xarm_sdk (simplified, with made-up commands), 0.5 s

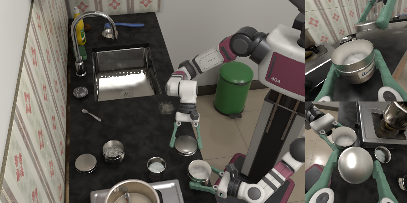R 450 -225 139, 60 37 -71, 52 -85 0, 90. L 498 -135 73, 12 -98 -15, -99 -12 0, 86. Camera 1168 133 1154, -58 -41 -70, -58 81 0
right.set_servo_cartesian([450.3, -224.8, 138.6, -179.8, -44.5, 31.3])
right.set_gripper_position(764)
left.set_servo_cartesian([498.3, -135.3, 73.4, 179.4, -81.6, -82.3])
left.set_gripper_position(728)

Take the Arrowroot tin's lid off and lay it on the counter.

right.set_servo_cartesian([435.3, -252.3, 40.1, -179.6, -44.6, 32.7])
right.set_gripper_position(663)
left.set_servo_cartesian([498.6, -134.3, 73.5, 179.3, -81.6, -82.0])
left.set_gripper_position(629)
